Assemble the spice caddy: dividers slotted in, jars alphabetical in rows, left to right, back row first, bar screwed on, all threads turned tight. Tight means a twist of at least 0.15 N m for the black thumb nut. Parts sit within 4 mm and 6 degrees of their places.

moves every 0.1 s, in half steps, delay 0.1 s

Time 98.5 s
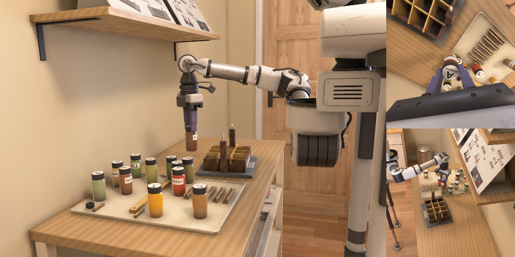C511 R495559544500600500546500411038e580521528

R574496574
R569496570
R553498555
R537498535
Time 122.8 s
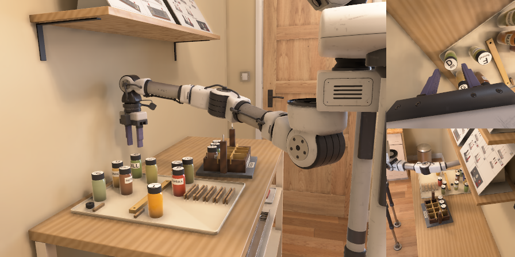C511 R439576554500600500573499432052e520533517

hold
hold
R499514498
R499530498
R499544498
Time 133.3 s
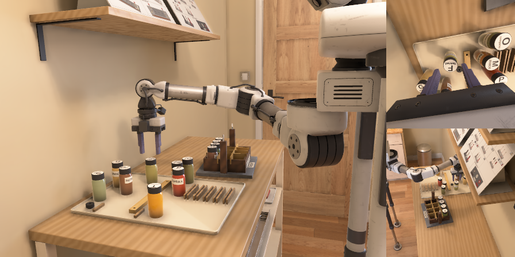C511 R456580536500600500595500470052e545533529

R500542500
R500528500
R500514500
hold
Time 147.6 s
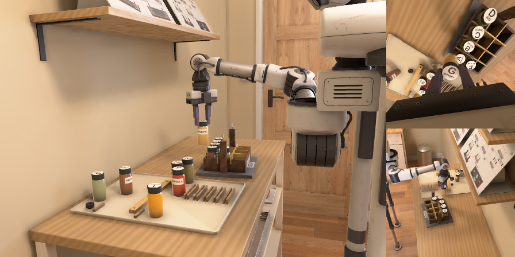C511 R507558563500600500588500547038e587520527

R592500535
R571502526
R548502520500500500500
R522502511
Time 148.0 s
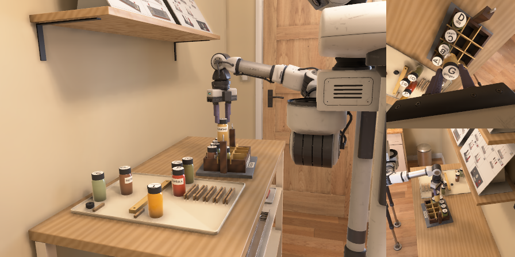C511 R525558570500600500588500547038e600522524

R508500504
hold
hold
hold
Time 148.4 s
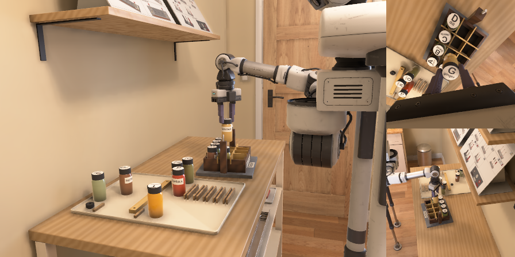C511 R529559572500600500588500547038e602522523

R500518500e504504499
R500536500e507508499
R503546500e511518501
R501546502
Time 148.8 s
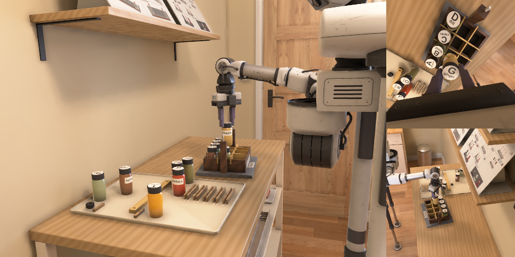C511 R529564572500600500588500547038e602523523

R500550500
R499552498
R500558500
R500558500
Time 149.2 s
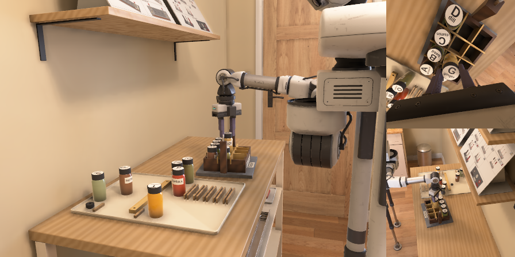C511 R529575572500600500588500547038e604528524

R500548500
R500534500
R500518500
R502508499
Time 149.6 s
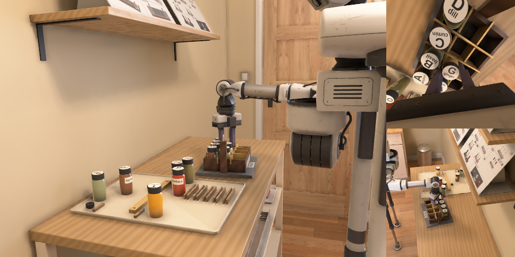C511 R529584572500600500588500547038e605533525

hold
R500502500
hold
hold
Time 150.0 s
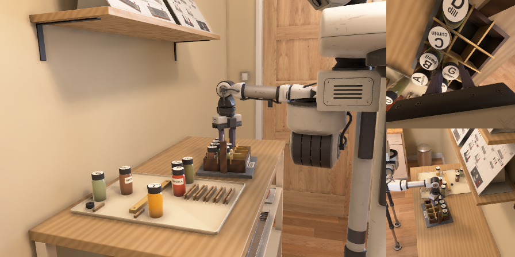C511 R529584572500600500588500547038e606534525

R500500500
hold
hold
hold
R500500500500500500514
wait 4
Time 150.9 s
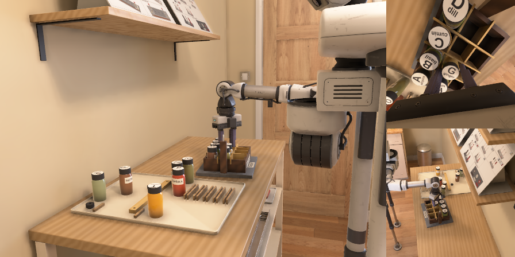C511 R529584572500600500588500547050e606534525

hold
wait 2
R500478500
R497454497500502500500
R487436487500508500500
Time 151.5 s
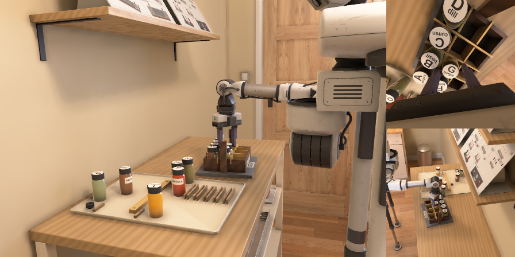C511 R529582572500600500588500547052e606533524

R474436475500516500500
R458452459500526500500
R445470447500534500500
R441486442500538500500
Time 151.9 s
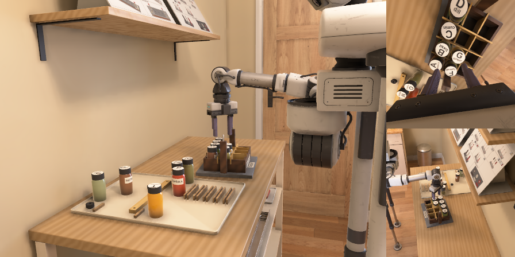C511 R522570565500600500594500533052e602526524

R440492441500538500500
R440496441500538500500
R439500442500538500500
R441504442500538500500
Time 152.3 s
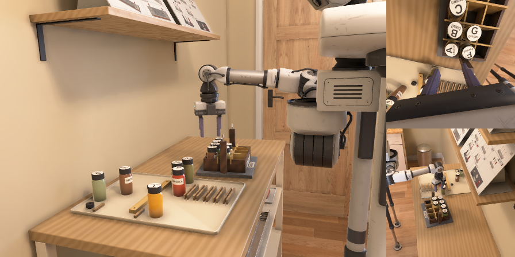C511 R509568553500600501600500506052e596521525

R441504442500536500500
R440504441498538501500
R440504441498538501500e452508514
R439506442500538500500e449512514
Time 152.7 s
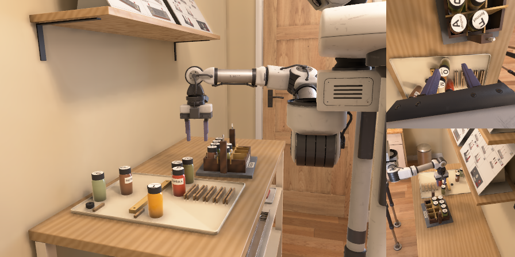C511 R497569540500600500598500478052e587518526

R440508443500538500500
R441510442500538500500
R446514444500534500500e448504507
R460524461500524500500e459528513
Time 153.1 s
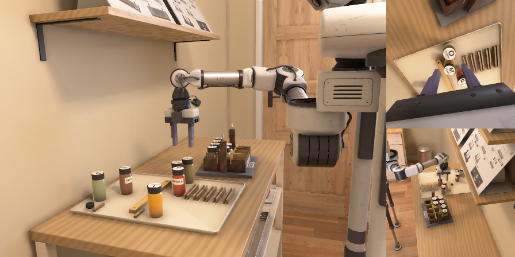C511 R484571528500600500588500453052e576518527

R476530478498516501500e476532512
R491522492
hold
R500500500
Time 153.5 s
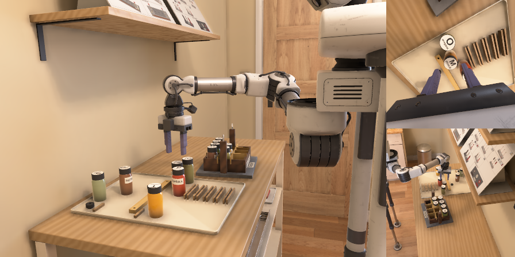C511 R480576523500600500583500444052e570522529

hold
hold
R501514502
R501528502
R501542502
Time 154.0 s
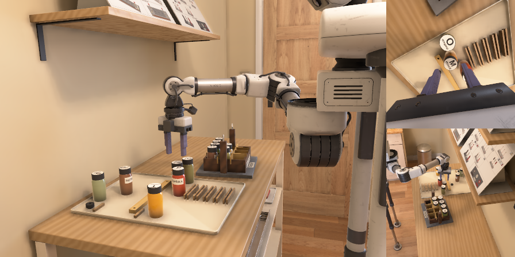C511 R480578523500600500583500444052e570523530

R500546500
R500540500
R500526500
R500514500
